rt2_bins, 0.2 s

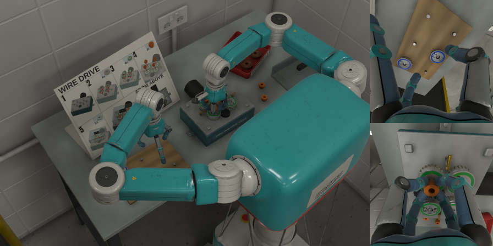R 364 10 119, -1 0 -100, 67 -74 -1, 20, tips 0 -16 123, 16 0 123, 0 17 123, -17 0 123. L 378 273 149, 1 0 -100, -33 -94 0, 60, tips 0 36 123, 90 0 114, 0 -37 123, -96 0 109. Base. Camera -376 769 1453, 46 -38 -80, -66 -75 -1

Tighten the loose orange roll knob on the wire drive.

0 128 128 128 128 128 39 245 128 128 128 127 128 127 128 127 127 130 128 126 128 128 128 128 128 128 135 128 128 128 128 128 128 128 128 128 128 128 128 128 128 128
